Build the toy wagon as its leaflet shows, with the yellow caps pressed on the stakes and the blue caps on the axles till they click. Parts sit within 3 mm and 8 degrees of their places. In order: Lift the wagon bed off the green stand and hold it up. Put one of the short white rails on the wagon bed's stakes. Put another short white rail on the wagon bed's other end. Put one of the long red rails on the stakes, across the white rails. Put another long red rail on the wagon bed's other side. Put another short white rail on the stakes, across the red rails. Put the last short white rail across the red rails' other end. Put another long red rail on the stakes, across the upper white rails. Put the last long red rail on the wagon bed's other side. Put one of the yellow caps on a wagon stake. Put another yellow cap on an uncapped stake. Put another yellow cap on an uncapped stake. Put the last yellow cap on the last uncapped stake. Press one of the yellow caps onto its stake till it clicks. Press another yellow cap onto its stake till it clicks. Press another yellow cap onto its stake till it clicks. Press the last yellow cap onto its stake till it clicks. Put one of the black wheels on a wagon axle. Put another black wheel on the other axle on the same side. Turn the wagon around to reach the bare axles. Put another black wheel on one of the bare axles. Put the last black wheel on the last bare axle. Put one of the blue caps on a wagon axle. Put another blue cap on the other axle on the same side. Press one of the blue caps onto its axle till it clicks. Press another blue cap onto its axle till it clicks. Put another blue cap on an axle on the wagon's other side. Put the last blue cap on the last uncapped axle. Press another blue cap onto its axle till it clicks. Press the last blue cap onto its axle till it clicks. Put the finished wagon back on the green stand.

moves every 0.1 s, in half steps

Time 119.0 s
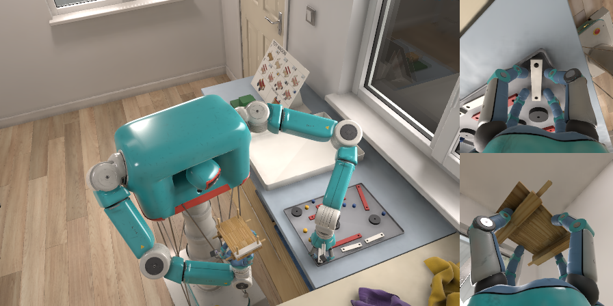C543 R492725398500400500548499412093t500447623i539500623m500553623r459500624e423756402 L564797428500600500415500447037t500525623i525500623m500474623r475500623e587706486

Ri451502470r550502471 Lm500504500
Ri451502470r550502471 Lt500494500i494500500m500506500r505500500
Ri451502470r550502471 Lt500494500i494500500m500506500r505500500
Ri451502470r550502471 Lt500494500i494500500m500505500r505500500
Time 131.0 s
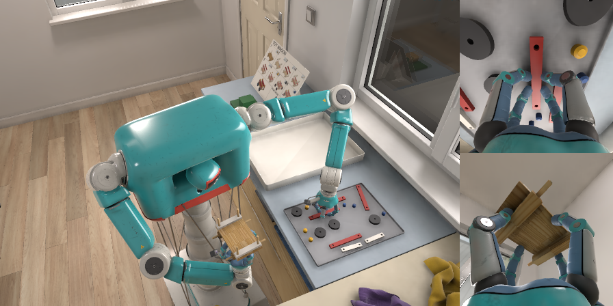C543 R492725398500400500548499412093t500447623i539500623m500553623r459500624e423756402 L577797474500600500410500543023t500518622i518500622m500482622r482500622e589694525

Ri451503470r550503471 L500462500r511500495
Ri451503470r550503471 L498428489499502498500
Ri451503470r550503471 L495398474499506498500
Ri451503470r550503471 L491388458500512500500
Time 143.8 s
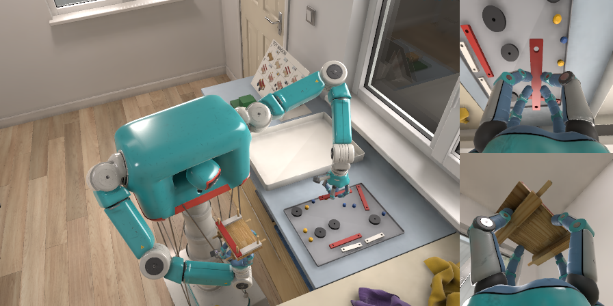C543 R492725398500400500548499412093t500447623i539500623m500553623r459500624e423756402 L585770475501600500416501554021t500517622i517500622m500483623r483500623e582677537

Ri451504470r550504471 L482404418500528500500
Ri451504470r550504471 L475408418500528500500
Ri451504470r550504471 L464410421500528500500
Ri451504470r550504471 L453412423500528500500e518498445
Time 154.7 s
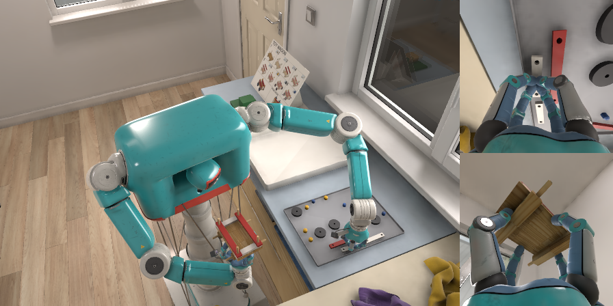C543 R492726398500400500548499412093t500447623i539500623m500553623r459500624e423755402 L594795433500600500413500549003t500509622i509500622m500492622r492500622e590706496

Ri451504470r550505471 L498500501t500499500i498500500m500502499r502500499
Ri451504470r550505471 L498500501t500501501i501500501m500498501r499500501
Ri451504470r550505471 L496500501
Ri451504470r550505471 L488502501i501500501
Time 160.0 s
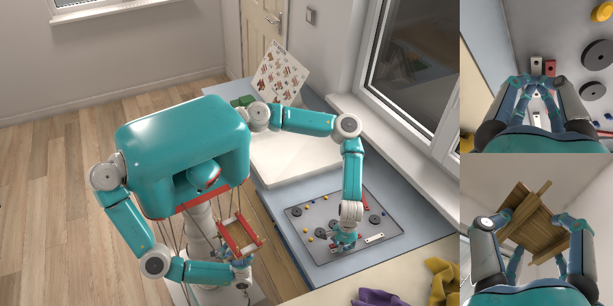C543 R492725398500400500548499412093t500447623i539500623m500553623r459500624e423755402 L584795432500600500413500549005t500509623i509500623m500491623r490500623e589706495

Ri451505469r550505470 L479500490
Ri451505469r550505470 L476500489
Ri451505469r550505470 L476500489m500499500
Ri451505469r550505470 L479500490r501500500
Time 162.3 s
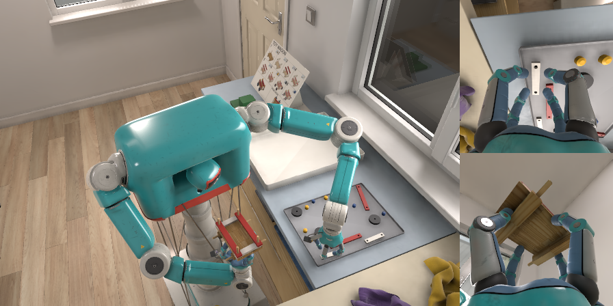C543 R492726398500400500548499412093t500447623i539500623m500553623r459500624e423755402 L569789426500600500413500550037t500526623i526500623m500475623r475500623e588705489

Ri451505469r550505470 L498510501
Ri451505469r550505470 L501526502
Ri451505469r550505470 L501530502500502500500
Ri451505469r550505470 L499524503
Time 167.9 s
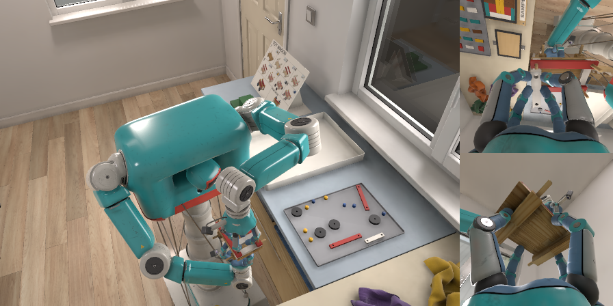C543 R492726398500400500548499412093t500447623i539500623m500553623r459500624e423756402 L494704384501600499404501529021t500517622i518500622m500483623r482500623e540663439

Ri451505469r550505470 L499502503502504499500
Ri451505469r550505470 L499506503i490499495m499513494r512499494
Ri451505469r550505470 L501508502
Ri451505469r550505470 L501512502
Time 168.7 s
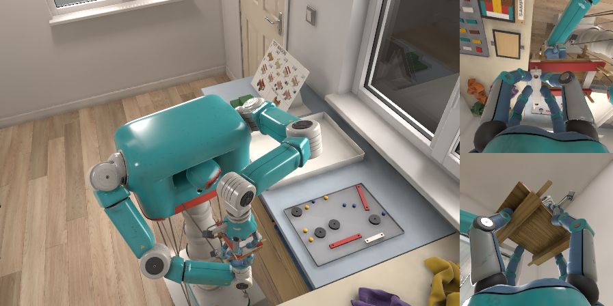C543 R492726398500400500548499412093t500447623i539500623m500553623r459500624e423756402 L494709384501600500405502531021t500517622i518500622m500483623r483500622e541665438

Ri451505469r550505470
Ri451505469r550505470 L498498501
Ri451505469r550505470 L498504501
Ri451505469r550505470 L498514501
Ri451505469r550505470 L499520503i490499496m499512495r512499495
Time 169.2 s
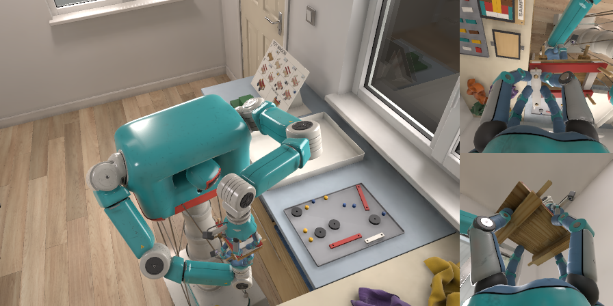C543 R492726398500400500548499412093t500447623i539500623m500553623r459500624e423756402 L494710384502600500405502530021t500517622i518500622m500483623r483500622e541666438

Ri451505469r550505470 L499520503i490499496m499512495r512499495
Ri451505469r550505470 L498512501i490499495m499512494r512499494
Ri451505469r550505470 Li490499496m499513494r512499494
Ri451505469r550505470 Li490499496m499513494r512499494
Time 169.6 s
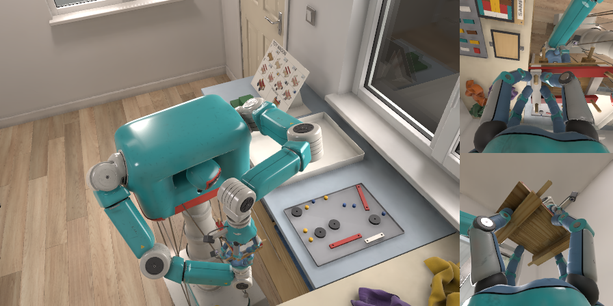C543 R492726398500400500548500412093t500447623i539500623m500553623r459500624e423756402 L494713384502600499405502530021t500517622i518500622m500483623r483500622e542668438

Ri451505469r550505470 Li490499496m499512494r512499494
Ri451505469r550505470 L499498503t500494497i491499496m499511495r510499495
Ri451505469r550505470 Lt500497499i496499499m500505498r504499498
Ri451505469r550505470 L499500503t500501500i501500500m500499500r499500500
Ri451505469r550505470 Lt500502500i502500500m500498500r498500500
Ri451505469m500445478r550505470 L498496501501500497500t500503500i503500500m500497500r497500500
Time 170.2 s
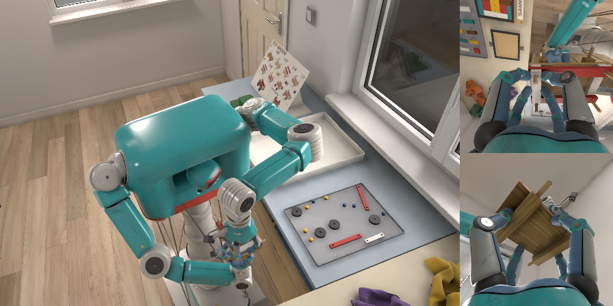C543 R492726398500400500548500412093t500447623i539500623m500553623r459500624e423756402 L494714384502600500405502530025t500519622i520500622m500480623r480500623e542668438

Ri451505469r550505470 L498474501t500504500i504500500m500496500r496500500
Ri451505470m500445479r550505471 L499450503t500506500i506500500m500494500r494500500
Ri451505469m500446479r550505470 L521436520
Ri451505469r550505470 L548436543500502500500i502500500
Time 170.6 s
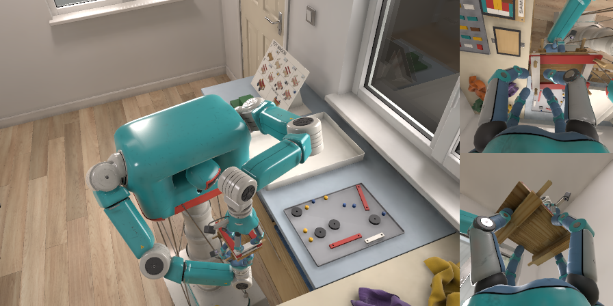C543 R492725398500400500548499412093t500447623i539500623m500553623r459500624e423756402 L497704387503600500405503531036t500525622i525500622m500475623r475500623e542663439

Ri451505470m500445479r550505471 L574458564
Ri451505469r550505470 L590482577501502502500
Ri451505470r550505471 L596498580501502502500
Ri451505469r550505470 L598504579500502500500
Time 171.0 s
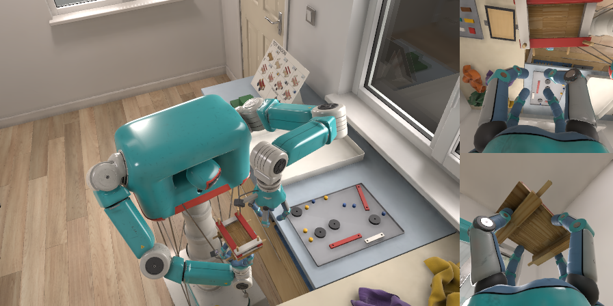C543 R492726398500400500548499412093t500447623i539500623m500553623r459500624e423756402 L517700403502600499405502532038t500525622i525500622m500474623r474500623e561662453

Ri451505469r550505470 L601514572500502500500e584516586
Ri451505469r550505470 L603524564501504502500t500501501i501500501e573520588
Ri451505470r550505471 L605536553e564528585
Ri451505470r550505471 L606548544502502499500e554534582
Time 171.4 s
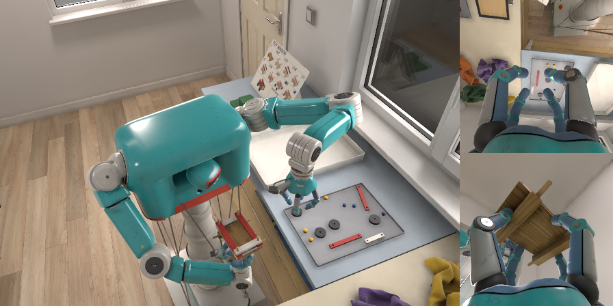C543 R492725398500400500548499412093t500447623i539500623m500553623r459500624e423756402 L539707415501600499406501534039t500526623i526500623m500474623r474500623e578667472

Ri451505469r550505470 L603554539502502499500e545534578
Ri451505469r550505470 L602558538502502499500
Ri451505469r550505470 L602562538500502500500
Ri451505470r550505471 L599566537500502500500
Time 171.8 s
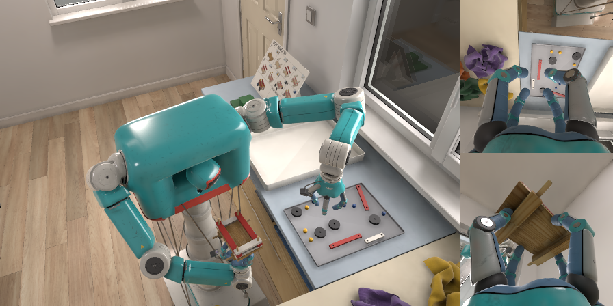C543 R492726398500400500548499412093t500447623i539500623m500553623r459500624e423755402 L562721423501600500407501536039t500526623i526500623m500474623r474500623e586674489

Ri451505470r550505471 L595570535500502500500
Ri451505469r550505470 L594572536500504500500
Ri451505469r550505470 L593574534
Ri451505469r550505470 L591576533
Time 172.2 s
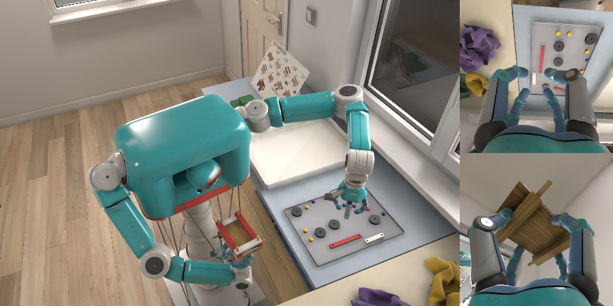C543 R492726398500400500548499412093t500447623i539500623m500553623r459500624e423755402 L582737430500600500407500538039t500526623i526500623m500474623r474500623e590681502

Ri451505470r550505471 L589580532499502498500
Ri451505470r550505471 L587582533e503522527
Ri451505469r550505470 L587582533500502500500e503522515
Ri451505469r550505470 L583582531500502500500
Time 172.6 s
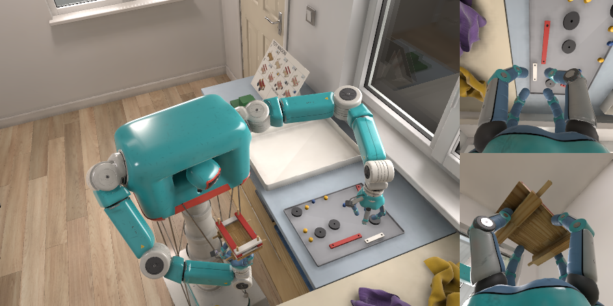C543 R492725398500400500548499412093t500447623i539500623m500553623r459500624e423755402 L602756437500600500408500539039t500526623i526500623m500474623r474500623e590686507

Ri451505469r550505470 L582588532500502500500
Ri451505470r550505471 L580588531500502500500
Ri451505470r550505471 L571592527
Ri451505469r550505470 L558594522501502497500
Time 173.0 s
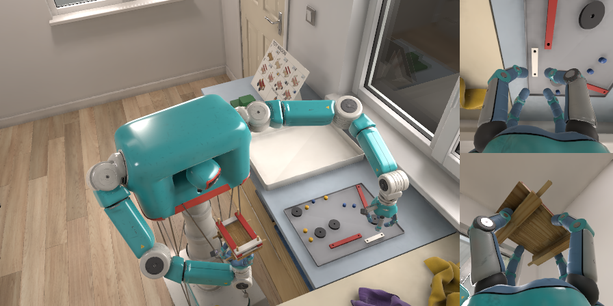C543 R492726398500400500548500412093t500447623i539500623m500553623r459500624e423755402 L618776443499600500408499540039t500526623i526500623m500474623r474500623e591696506

Ri451505469r550505470 L536582514
Ri451505469r550505470 L516560506
Ri451505470r550505471 L504534502
Ri451505470r550505471
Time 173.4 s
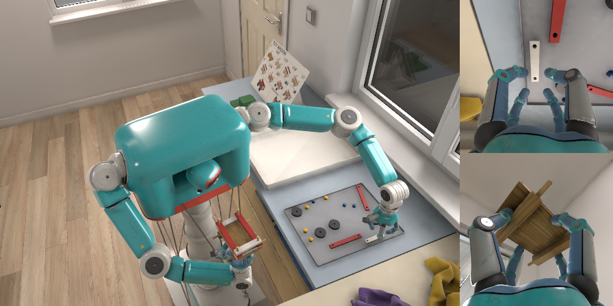C543 R492726398500400500548500412093t500447623i539500623m500553623r459500624e423755402 L622788444500600500409500541039t500526623i526500623m500474623r474500623e590704502

Ri451505470r550505471
Ri451505469r550505470
Ri451505469r550505470
Ri451505470r550505471
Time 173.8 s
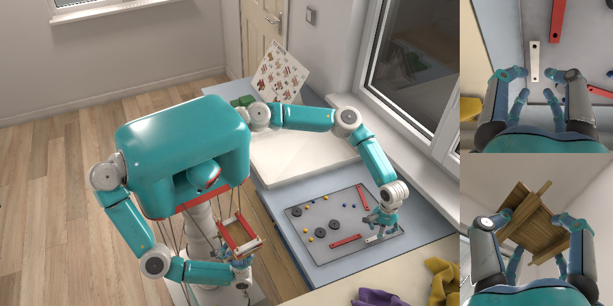C543 R492726398500400500548499412093t500447623i539500623m500553623r459500624e423755402 L622788444501600500409500540039t500526623i526500623m500474623r474500623e590704502

Ri451505470r550505471
Ri451505470r550505471
Ri451505469r550505470 L500496500
Ri451505469r550505470
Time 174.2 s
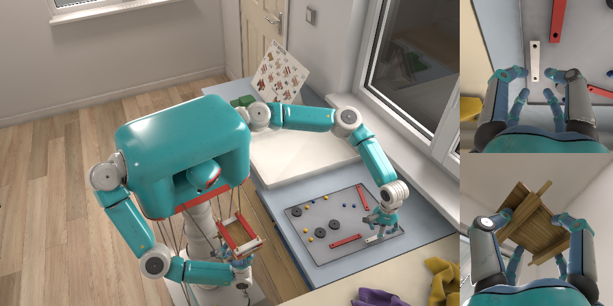C543 R492726398500400500548499412093t500447623i539500623m500553623r459500624e423755402 L622788444501600500409501540039t500526623i526500623m500474623r474500623e590704502

Ri451505470r550505471
Ri451505470r550505471
Ri451505470r550505471 L496500501t500493500i493500500m500506500r506500500
Ri451505469r550505470 L491506497t500487500i488500500m500512500r511500500
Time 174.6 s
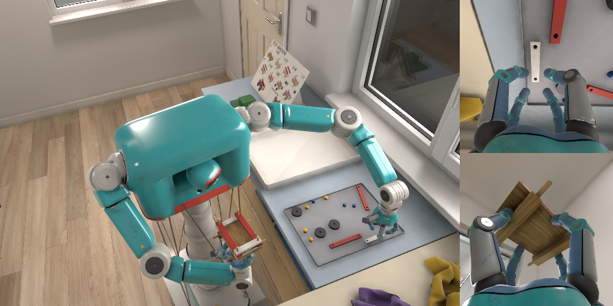C543 R492726398500400500548499412093t500447623i539500623m500553623r459500624e423755402 L621788444501600500408500540033t500523624i524500624m500476623r476500623e590704502

Ri451505469r550505470 L484514494t500487499i487500499r511500500
Ri451505470r550505471 L483516492t500491500i488500500m500512500r512500500
Ri451505470r550505471 L486516493498500501500t500494500i494500500m500506500r505500500
Ri451505470r550505471 L491514497i495500500m500505500r505500500
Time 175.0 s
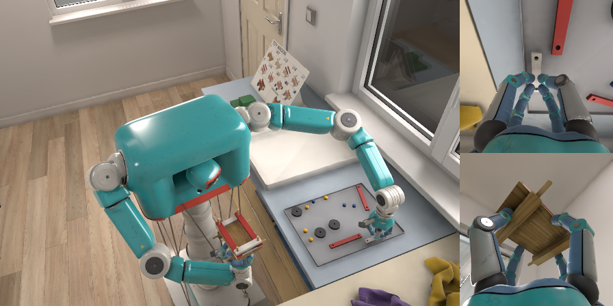C543 R492726398500400500548499412093t500447623i539500623m500553623r459500624e423755402 L618792442500600500409500540010t500511624i512500624m500488624r487500623e590706501

Ri451505469r550505470 L494512499t500497499i495500498m500505498r504500498
Ri451505469r550505470 L497510499t500499500i498500500m500502500r503500500
Ri451505470r550505471 L498508501m500501500
Ri451505470r550505471
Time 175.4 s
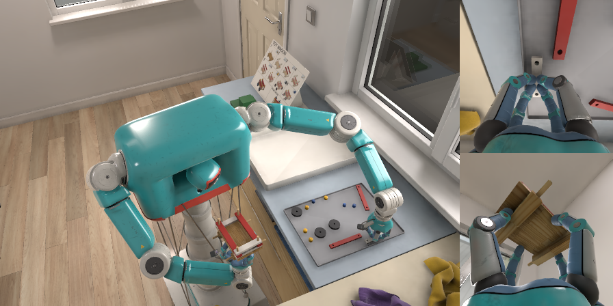C543 R492726398500400500548500412093t500447623i539500623m500553623r459500624e423755402 L618795442500600500409500540006t500510623i510500624m500490623r490500623e590707500

Ri451505470r550505471
Ri451505469r550505470
Ri451505469r550505470
Ri451505470r550505471
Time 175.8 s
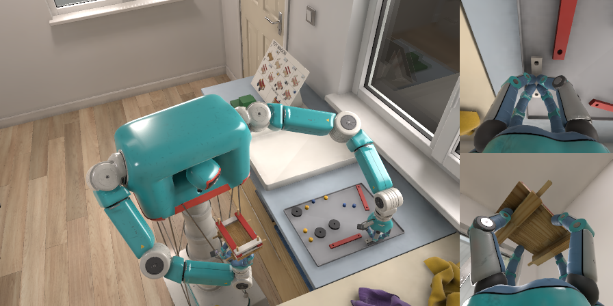C543 R492726398500400500548499412093t500447623i539500623m500553623r459500624e423755402 L618795442500600500409500540006t500510624i510500624m500490623r490500623e590708500

Ri451505470r550505471 L498498501
Ri451505470r550505471 L498500501
Ri451505470r550505471
Ri451505470r550505471 L499500506
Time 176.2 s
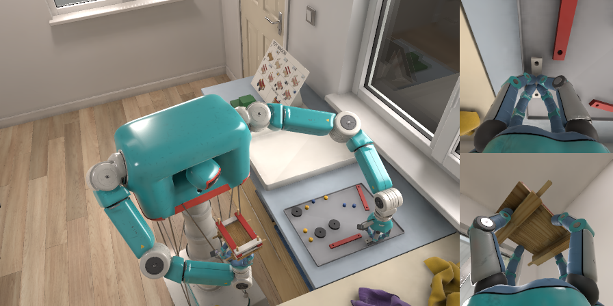C543 R492726398500400500548499412093t500447623i539500623m500553623r459500624e423755402 L617795442500600499409500540006t500509623i509500624m500490623r490500623e590708500

Ri451505470r550505471 L496500512
Ri451505470r550505471 L495500518
Ri451505470r550505471 L494500521i501500500
Ri451505470r550505471 L493500519i501500499
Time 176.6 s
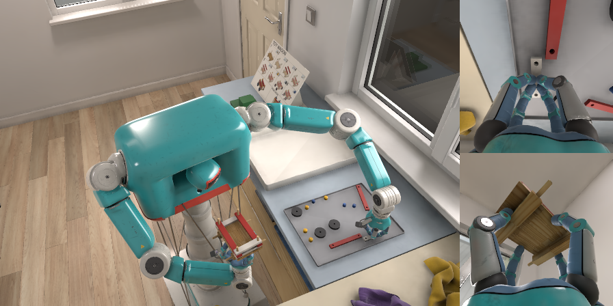C543 R492726398500400500548499412093t500447623i539500623m500553623r459500624e423755402 L617795445500600499409500540006t500509623i509500623m500490623r490500623e590707503

Ri451505470r550505471 L496500512t500501499
Ri451505470r550505471
Ri451505470r550505471
Ri451505470r550505471
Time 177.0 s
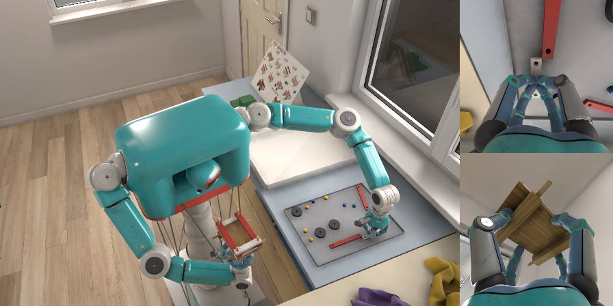C543 R492726398500400500548499412093t500447623i539500623m500553623r459500624e423755402 L616795446500600499408500540006t500510622i510500622m500491623r491500623e590706504

Ri451505470r550505471 L498494501t500507501i507500501m500491500r491500500
Ri451505470r550505471 L498480501t500516501i516500501m500480500r480500500
Ri451505470r550505471 L500468500502502499500t500515501
Ri451505470r550505471 L500466500m500488500r488500500
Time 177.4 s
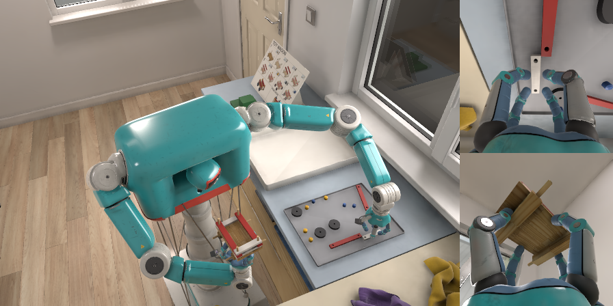C543 R492726398500400500548499412093t500447623i539500623m500553623r459500624e423755402 L616791446500600500409500541036t500524624i523500623m500475623r475500623e590704505

Ri451505470r550505471 L501472502501500502500i506500500m500496500r496500500
Ri451505470r550505471
Ri451505470r550505471 L498494501
Ri451505469r550505470
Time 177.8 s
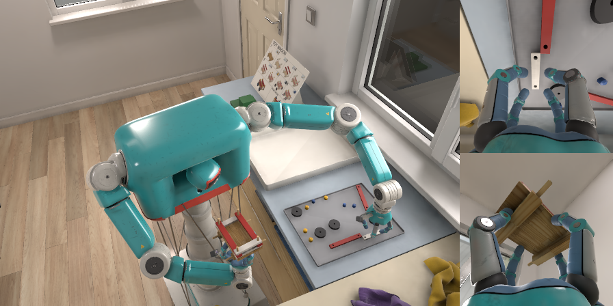C543 R492726398500400500548499412093t500447623i539500623m500553623r459500624e423755402 L616789446499600501409499541040t500526624i527500623m500473623r473500623e591703505

Ri451505469r550505470
Ri451505470r550505471 L500502500
Ri451505470r550505471 L502518499499502498500
Ri451505470r550505471 L502532499
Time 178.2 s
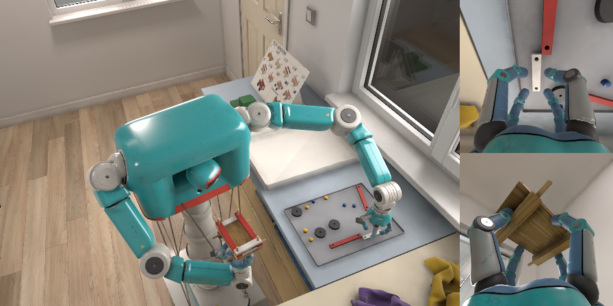C543 R492726398500400500548499412093t500447623i539500623m500553623r459500624e423755402 L617792445500600500409500542040t500526624i527500623m500473623r473500623e590704505

Ri451505469r550505470 L501530502
Ri451505469r550505470 L501520502
Ri451505470r550505471 L498518501
Ri451505470r550505471 L499514503
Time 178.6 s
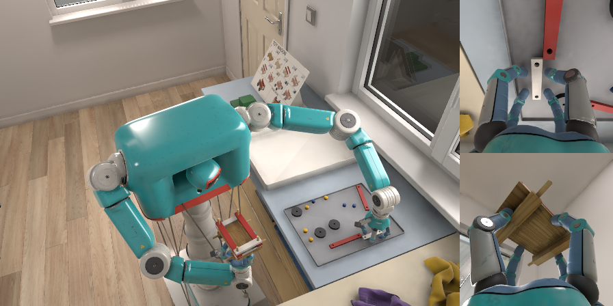C543 R492726398500400500548499412093t500447623i539500623m500553623r459500624e423755402 L617797445500600500409500542040t500526624i527500623m500473623r473500623e590707503

Ri451505470r550505471 L499506503
Ri451505469r550505470
Ri451505469r550505470 Lt500501500
Ri451505470r550505471
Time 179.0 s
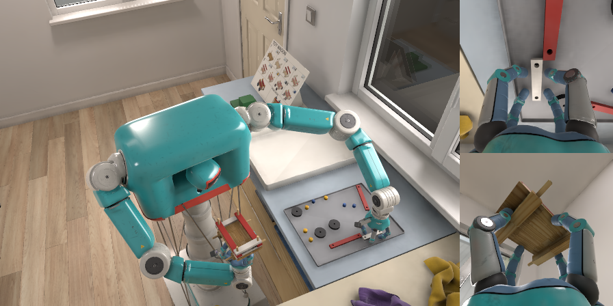C543 R492726398500400500548499412093t500447623i539500623m500553623r459500624e423755402 L617797445500600500409500542040t500526623i527500623m500473623r473500623e590708503

Ri451505470r550505471 Lt500495500i495500500m500505500r505500500
Ri451505470r550505471 L498502501
Ri451505469r550505470 Lt500495500m500505500
Ri451505469r550505470 Lt500494500i495500500m500505500r505500500
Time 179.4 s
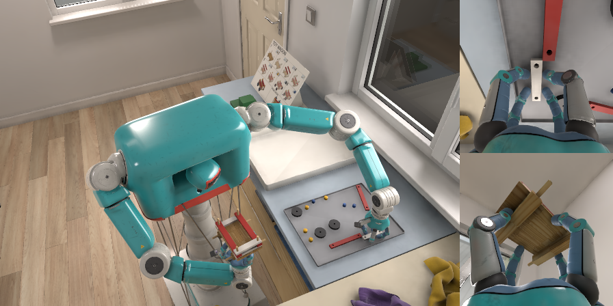C543 R492725398500400500548499412093t500447623i539500623m500553623r459500624e423755402 L617797445500600500409500542031t500522623i522500623m500478623r477500623e590708503

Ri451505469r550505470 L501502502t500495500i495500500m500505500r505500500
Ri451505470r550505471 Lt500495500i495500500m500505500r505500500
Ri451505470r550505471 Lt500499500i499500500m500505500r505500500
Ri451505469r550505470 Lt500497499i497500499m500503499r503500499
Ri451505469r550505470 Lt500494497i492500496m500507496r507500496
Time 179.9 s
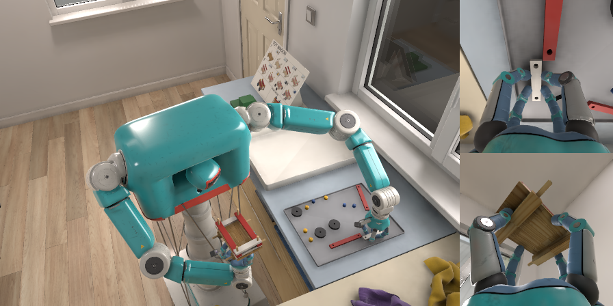C543 R492725398500400500548499412093t500447623i539500623m500553623r459500624e423755402 L617797445500600500409500542025t500519624i520500623m500481624r481500624e590708503

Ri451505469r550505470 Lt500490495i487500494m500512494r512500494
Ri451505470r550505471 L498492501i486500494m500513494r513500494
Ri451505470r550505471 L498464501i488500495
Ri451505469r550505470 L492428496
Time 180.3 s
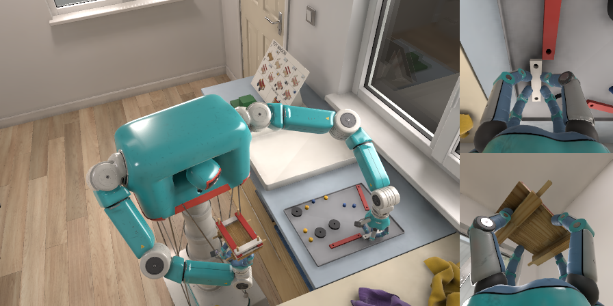C543 R492726398500400500548500412093t500447623i539500623m500553623r459500624e423755402 L617795445500600500409500542021t500517622i518500622m500482622r483500622e590706504

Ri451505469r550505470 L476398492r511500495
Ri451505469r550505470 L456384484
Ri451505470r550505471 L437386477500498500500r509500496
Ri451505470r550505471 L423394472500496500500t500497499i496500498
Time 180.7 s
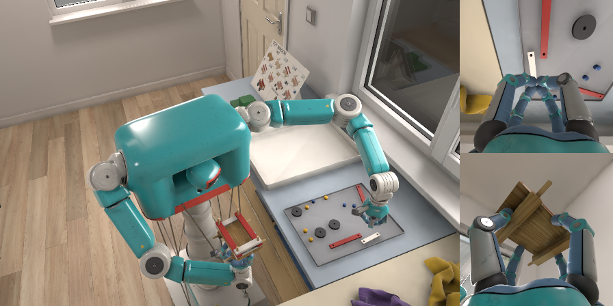C543 R492726398500400500548499412093t500447623i539500623m500553623r459500624e423755402 L608772442501600500409501541004t500510619i508500618m500492618r492500618e591694509

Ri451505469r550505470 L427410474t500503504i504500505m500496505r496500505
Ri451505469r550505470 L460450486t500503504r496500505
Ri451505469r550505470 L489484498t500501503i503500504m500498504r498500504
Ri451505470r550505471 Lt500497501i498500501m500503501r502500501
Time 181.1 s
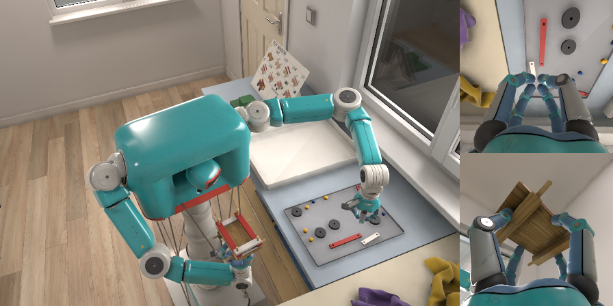C543 R492726398500400500548499412093t500447623i539500623m500553623r459500624e423755402 L598760439501600500408501540010t500512623i512500623m500488623r488500623e591689509

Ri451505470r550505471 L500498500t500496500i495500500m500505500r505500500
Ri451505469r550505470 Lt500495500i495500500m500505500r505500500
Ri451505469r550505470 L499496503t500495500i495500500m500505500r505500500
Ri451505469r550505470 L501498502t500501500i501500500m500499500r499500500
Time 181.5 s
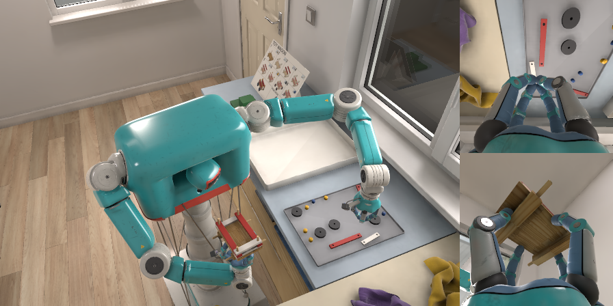C543 R492726398500400500548499412093t500447623i539500623m500553623r459500624e423755402 L599760439501600500408500540002t500508624i509500624m500492624r492500624e591689509

Ri451505469r550505470 L504508502
Ri451505469r550505470 L508518504
Ri451505469r550505470 L511522505m500499499
Ri451505469r550505470 L512522504
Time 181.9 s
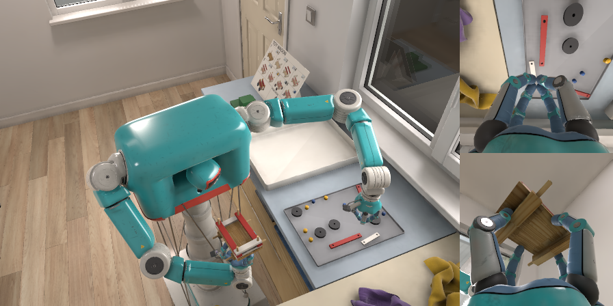C543 R492726398500400500548499412093t500447623i539500623m500553623r459500624e423755402 L600764439500600500408500540005t500509623i510500623m500491624r490500624e591691509

Ri451505469r550505470 L511522502
Ri451505469r550505470 L509520503
Ri451505469r550505470 L511520505
Ri451505469r550505470 L511522505
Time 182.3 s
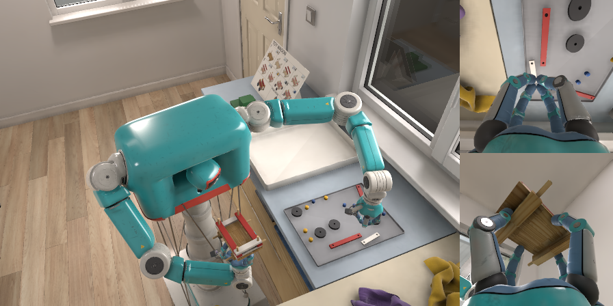C543 R492726398500400500548499412093t500447623i539500623m500553623r459500624e423755402 L603769440500600500408500540006t500509623i510500623m500490623r490500624e591693508

Ri451505469r550505470 L511522502
Ri451505469r550505470 L511522502
Ri451505469r550505470 L511522505
Ri451505469r550505470 L511520505
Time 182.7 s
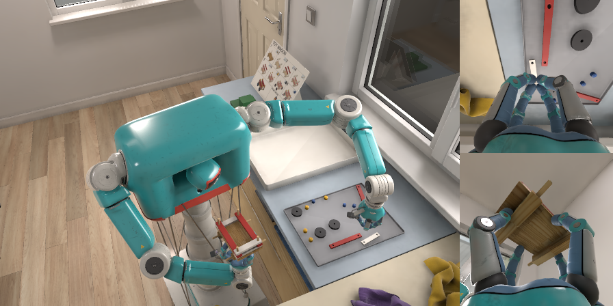C543 R492726398500400500548500412093t500447623i539500623m500553623r459500624e423755402 L605774440500600500408500540006t500509623i510500623m500490623r490500624e591696507

Ri451505469r550505470 L509520503
Ri451505469r550505470 L511522502
Ri451505469r550505470 L511522502
Ri451505469r550505470 L511520505
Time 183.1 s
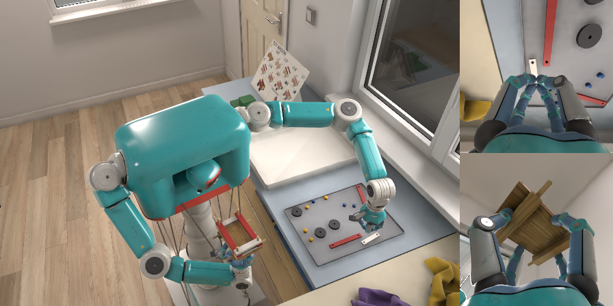C543 R492726398500400500548500412093t500447623i539500623m500553623r459500624e423755402 L608780440500600500408500540006t500509623i510500623m500490623r490500624e591699506

Ri451505469r550505470 L511520505
Ri451505469r550505470 L511520502
Ri451505469r550505470 L511522502
Ri451505469r550505470 L511522505
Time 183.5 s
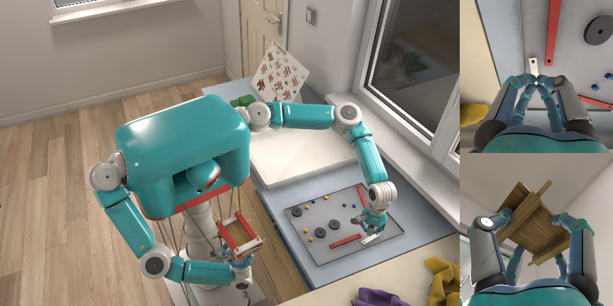C543 R492726398500400500548500412093t500447623i539500623m500553623r459500624e423755402 L610785441500600500408500540006t500509623i510500623m500490623r490500624e591702505

Ri451505469r550505470 L511520505
Ri451505469r550505470 L509520503
Ri451505469r550505470 L511522502
Ri451505469r550505470 L509522503
